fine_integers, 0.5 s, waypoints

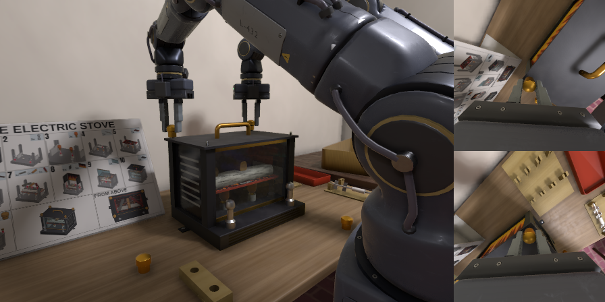R 624 -111 249, 0 0 -100, -56 -83 0, 26. L 625 172 249, 0 0 -100, -85 -52 0, 26. Base. Camera -1 492 311, 77 -62 -18, -63 -78 -1
62353,-11084,24887,30028,-9157,4,2631,62535,17170,24898,27416,-15312,38,2630,0,0,0

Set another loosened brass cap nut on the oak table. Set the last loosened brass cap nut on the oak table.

62378,-11157,24919,30226,8508,-9,30,62551,17147,24918,31349,1906,-49,27,3,3,1
